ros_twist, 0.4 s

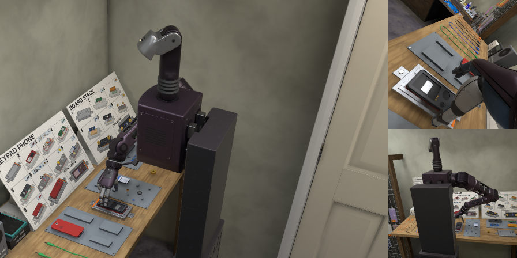R 290 -76 914, -1 0 -100, 0 100 0, 81, tips 13 -10 103, 19 89 104, 5 89 105, -8 34 55, -18 33 49. Base. Camera -373 1086 2077, 25 -81 -53, -93 -34 9

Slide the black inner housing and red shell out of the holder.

twist: {linear: {x: -0.009, y: -0.001, z: -0.013}, angular: {x: 0.00, y: 0.00, z: 0.00}}
gripper: {position: 0.064}
thumb: {thumb_x: 0.000, thumb_y: 0.025, thumb_z: 0.003}
index: {index_x: 0.002, index_y: -0.037, index_z: 0.002}
middle: {middle_x: 0.000, middle_y: -0.033, middle_z: 0.002}
ring: {ring_x: 0.000, ring_y: 0.000, ring_z: 0.000}
little: {little_x: 0.000, little_y: 0.000, little_z: 0.000}
cmd_vel: {linear: {x: 0.000, y: 0.000}, angular: {z: 0.000}}
